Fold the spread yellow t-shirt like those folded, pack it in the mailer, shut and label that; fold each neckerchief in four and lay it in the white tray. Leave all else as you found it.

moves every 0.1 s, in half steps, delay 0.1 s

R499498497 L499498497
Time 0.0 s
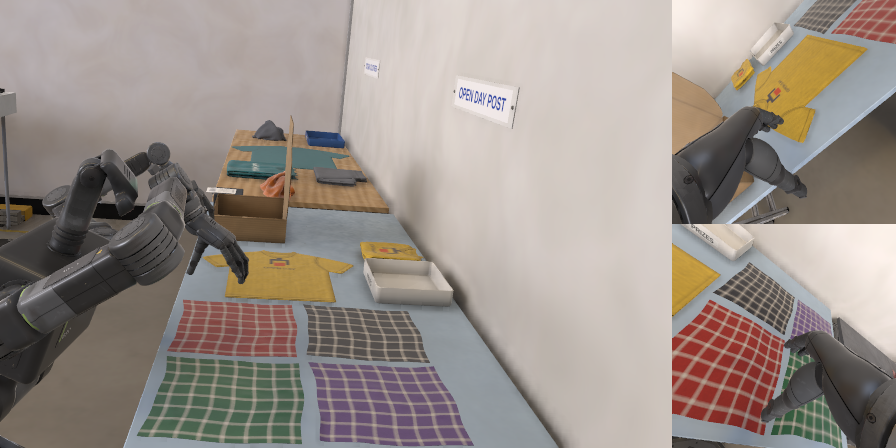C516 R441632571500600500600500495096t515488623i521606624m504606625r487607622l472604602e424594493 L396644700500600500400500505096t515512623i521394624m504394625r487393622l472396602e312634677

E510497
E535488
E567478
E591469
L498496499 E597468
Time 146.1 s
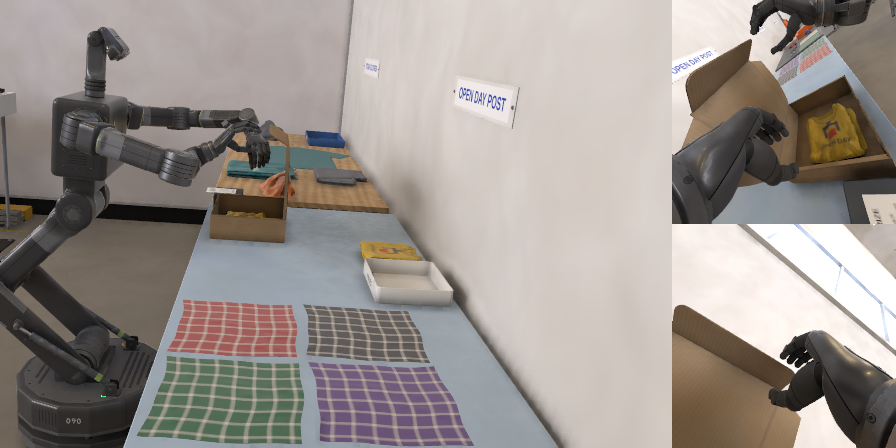C516 R435588770597514518514401503050t515514624i521579625m504580626r488580622l472582609e391599681 L428622832512595471462531587045t515484624i521423626m504423625r487423621l472421610e341592885

R524498478 L526498478 B487511500
R528498478 L528498478 B487511500
R530500476 L528498476 B487512500
R528498476 L528496476 B487512500
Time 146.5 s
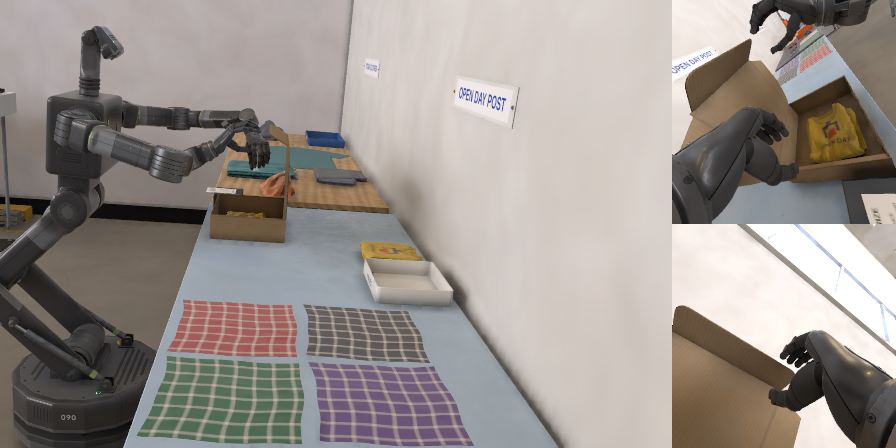C516 R435588770597514518514401503050t515514624i521579625m504580626r488580622l472582609e384597681 L428622832512595471462531587045t515484624i521423626m504423625r487423621l472421610e341592885

R528496476 L528496478 B487512500
R528496476 L526496478 B487511500
R526498476e495490484 L526496476 B487511500
R524498478 L526498476 B487511500
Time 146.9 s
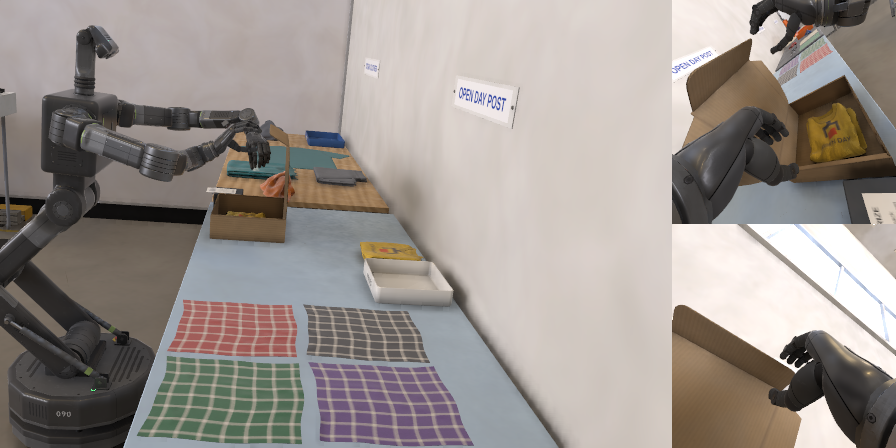C516 R435588770597514518514401503050t515514624i521579625m504580626r488580622l472582609e377597682 L428622833512595471462531587045t515484624i521423626m504423625r487423621l472421610e341592885

R526498476 L526498476 B487511500
R524496480 L524498480 B488511500
R522496482 L524496482 B489510500
R522498482 L524498482 B490509499
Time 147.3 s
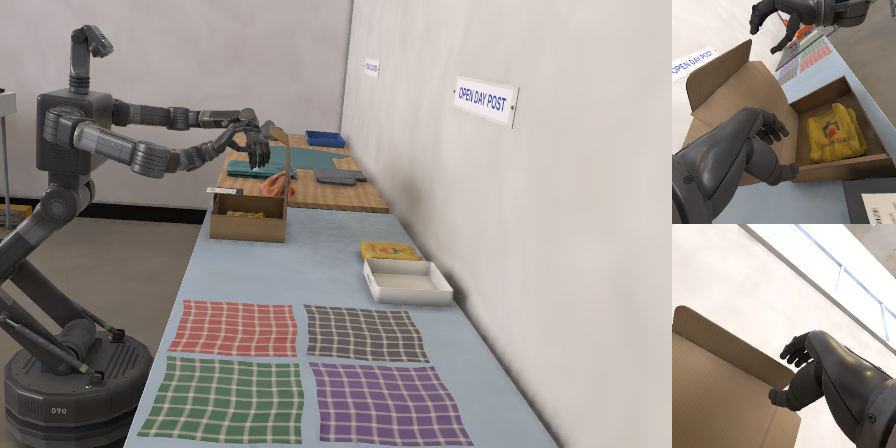C516 R435588770597514518514401503050t515514624i521579625m504580626r488580622l472582609e371595683 L428622833512595471462531587045t515484624i521423626m504423625r487423621l472421610e341592884

R522498482 L519498484 B490508500
R520498482 L518498481 B491508500
R515498485 L515496485 B492507500
R511498489 L513496487 B493506500
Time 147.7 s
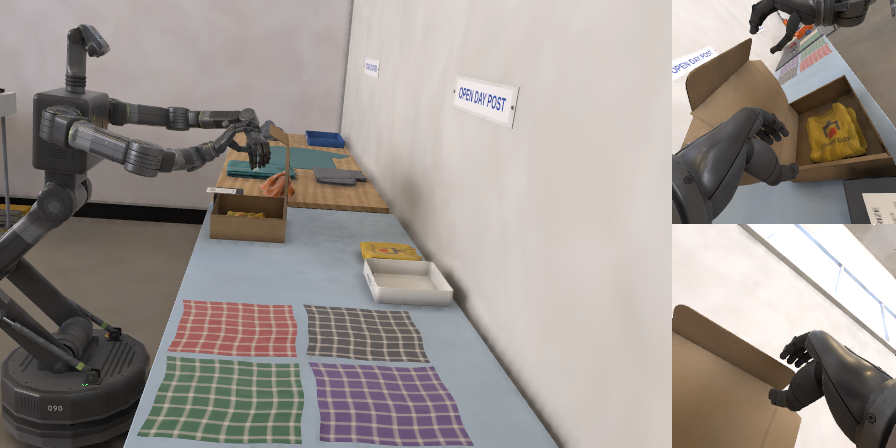C516 R435588770597514518514401503050t515514624i521579625m504580626r488580622l472582609e365595684 L428622833512595471462531587045t515484624i521423626m504423625r487423621l472421610e340592883

R511500489e500492496 L513498489500498500500 B493506500
R511498489 L509496489e511492489 B494505500
R507496491 L507496493 B496504500
R505496492 L504496494 B497502500
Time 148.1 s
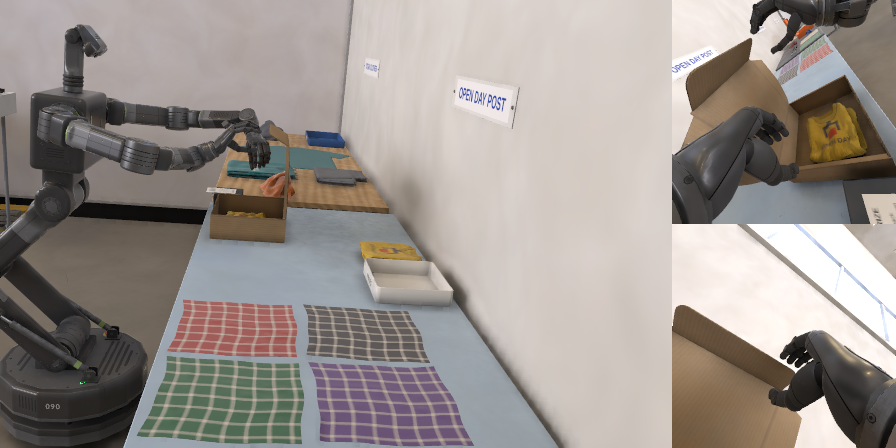C516 R435588771597514518514401503050t515514624i521579625m504580626r488580622l472582609e362594686 L428622833512595471462531587045t515484624i521423626m504423625r487423621l472421610e340591882

B498502500
L500500496
R498498498
hold
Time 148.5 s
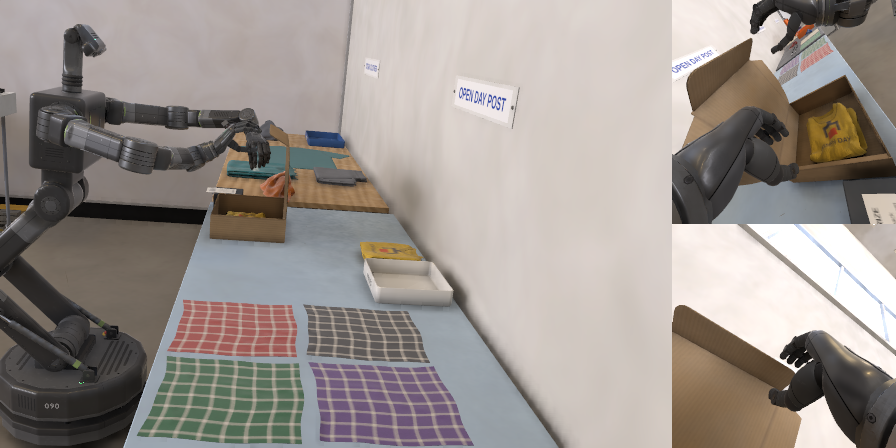C516 R435588770597514518514401503050t515514624i521579625m504580626r488580622l472582609e361594686 L428622833512595471462531587045t515484624i521423626m504423625r487423621l472421610e340591882

hold
hold
Re498510500
Re494534499
Re488556499
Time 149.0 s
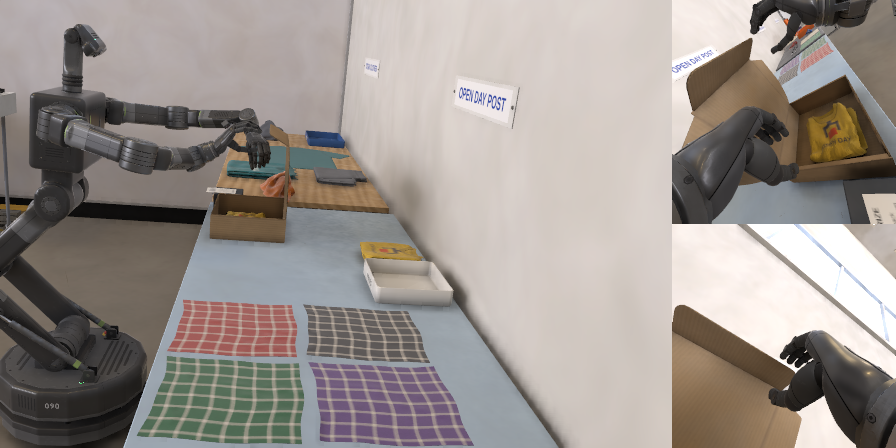C516 R435588770597514518514401503050t515514624i521579625m504580626r488580622l472582609e361594686 L428622833513595471461531587045t515484624i521423626m504423625r487423621l472421610e340591882

Re484568501
Re484568505
Re481568508
Re481568512
